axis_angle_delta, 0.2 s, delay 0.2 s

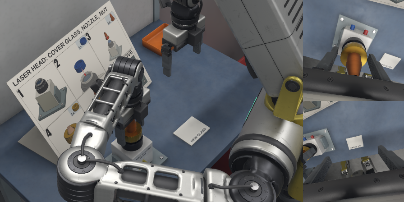R 342 -149 251, 0 0 -100, -26 -96 0, 110. L 391 48 143, 0 0 -100, -14 -99 0, 70. Base. Camera 2 673 1039, 32 -61 -73, -89 -46 0

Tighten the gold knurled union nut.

right position: 0.0 0.0 0.0
left position: 0.0 0.0 0.0; rotation: 0.00 0.00 1.00 38.2; gripper: 4.3
